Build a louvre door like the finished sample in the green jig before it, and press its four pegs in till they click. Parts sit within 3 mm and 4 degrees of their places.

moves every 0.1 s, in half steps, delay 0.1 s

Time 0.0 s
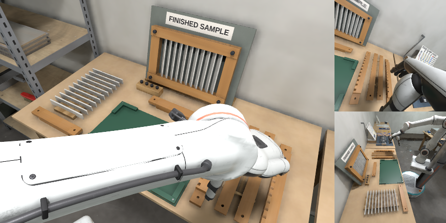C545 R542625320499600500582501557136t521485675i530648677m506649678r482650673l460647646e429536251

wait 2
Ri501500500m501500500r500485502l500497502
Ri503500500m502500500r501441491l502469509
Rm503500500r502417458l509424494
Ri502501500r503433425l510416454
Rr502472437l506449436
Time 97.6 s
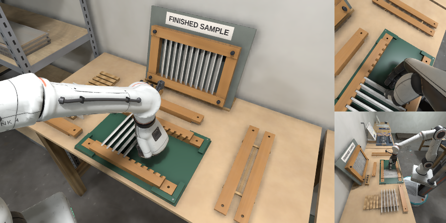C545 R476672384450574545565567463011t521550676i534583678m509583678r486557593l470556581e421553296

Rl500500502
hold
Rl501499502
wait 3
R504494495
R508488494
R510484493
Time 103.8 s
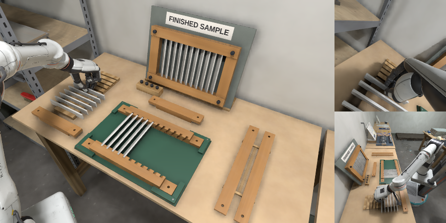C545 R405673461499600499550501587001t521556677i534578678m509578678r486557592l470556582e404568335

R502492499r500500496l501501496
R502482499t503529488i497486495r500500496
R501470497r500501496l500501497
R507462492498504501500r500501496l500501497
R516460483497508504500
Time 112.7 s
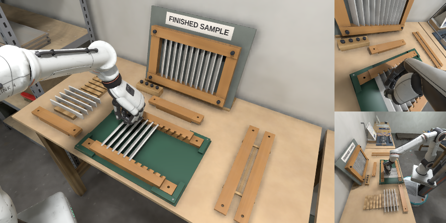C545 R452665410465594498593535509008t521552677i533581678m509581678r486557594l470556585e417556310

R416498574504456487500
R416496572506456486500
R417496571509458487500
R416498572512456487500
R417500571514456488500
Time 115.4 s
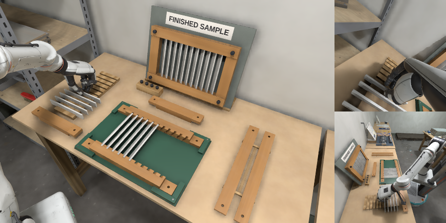C545 R402673455499600499550501587008t521552677i533581678m509581678r486557594l470556585e403565330

hold
hold
R500498500
hold
hold
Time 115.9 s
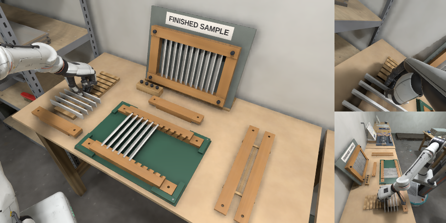C545 R402673455499600499550501587008t521552677i533581678m509581678r486557594l470556585e403565330

hold
Rt500504500i500496500m500497500
R501498497t500506500i500494500m500495500
Rt500506500i500494500m500495500
Rt500503499i500498499m500499499
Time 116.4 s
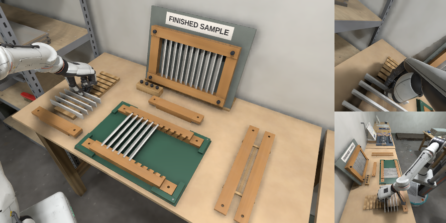C545 R402673455499600499550501587003t521554678i534577679m509578679r486557594l470556585e403565330

Rt501514495i499494497m499495497r500500498l500500498
Rt503525490i497489495m499490495r500500496l501500496
Rt504531487i496485494m499487493r500500496l501501496
R501494497i496484494m499487493r500500496l501501496
R501488497m499486493r500500496l501501497
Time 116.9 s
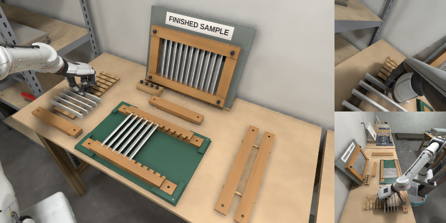C545 R402673455499600499550501587000t521556676i533577678m509578677r486557589l470557580e403565330

R501476497r499500496l501501497
R503466496498502501500r499501496l500501497
R513458486497508504500
R528460475496514505500r500501496l500501497
R548470458495522507500
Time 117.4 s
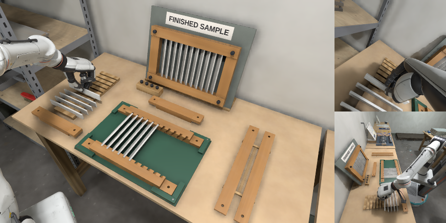C545 R405665452497600498555504584000t521556676i533577679m509577677r486558583l469558575e404562326

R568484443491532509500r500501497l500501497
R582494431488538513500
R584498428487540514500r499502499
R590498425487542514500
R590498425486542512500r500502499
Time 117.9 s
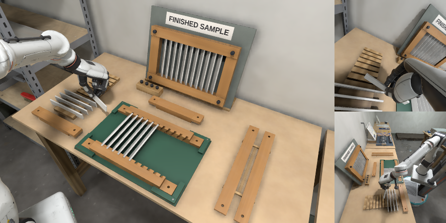C545 R425663435484598492578518560000t521556676i533577679m509577677r486559580l469559573e410558318

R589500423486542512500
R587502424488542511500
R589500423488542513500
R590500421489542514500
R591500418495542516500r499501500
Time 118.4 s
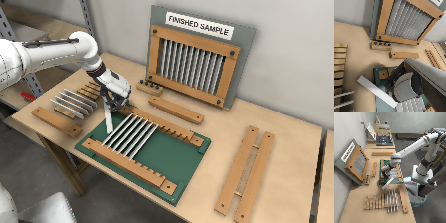C545 R448662414467594493591534523000t522563674i533574678m509573676r486560579l469559572e416556311

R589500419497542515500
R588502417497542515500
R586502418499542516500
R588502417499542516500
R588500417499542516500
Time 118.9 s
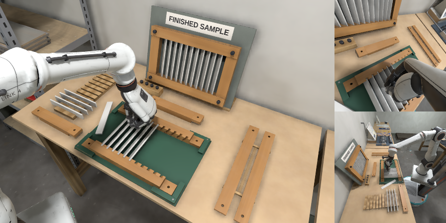C545 R470662394452587509586549487000t522563674i533574678m509573676r485561580l469559572e421554303

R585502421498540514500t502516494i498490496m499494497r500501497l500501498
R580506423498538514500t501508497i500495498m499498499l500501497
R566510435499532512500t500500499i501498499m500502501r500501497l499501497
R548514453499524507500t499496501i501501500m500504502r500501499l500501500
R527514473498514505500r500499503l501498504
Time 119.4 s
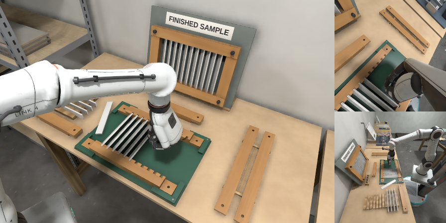C545 R489664377447580527571559462000t522561675i534575678m508575677r486562576l467561569e427555301

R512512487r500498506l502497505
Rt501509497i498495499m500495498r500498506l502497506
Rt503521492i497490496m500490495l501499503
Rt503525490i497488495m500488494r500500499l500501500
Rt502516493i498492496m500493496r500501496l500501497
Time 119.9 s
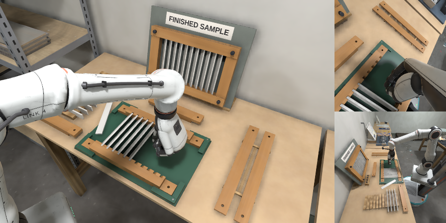C545 R491666376447580527569560460000t521563674i533574677m509574676r486560583l469558576e428555302

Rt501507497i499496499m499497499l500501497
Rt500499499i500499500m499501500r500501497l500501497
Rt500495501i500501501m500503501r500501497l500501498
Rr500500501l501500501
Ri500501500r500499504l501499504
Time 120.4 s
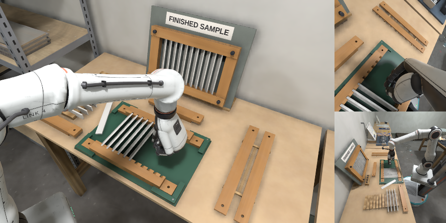C545 R491666376447580527569560460000t521559675i534575678m508577677r486561579l468559572e428555302

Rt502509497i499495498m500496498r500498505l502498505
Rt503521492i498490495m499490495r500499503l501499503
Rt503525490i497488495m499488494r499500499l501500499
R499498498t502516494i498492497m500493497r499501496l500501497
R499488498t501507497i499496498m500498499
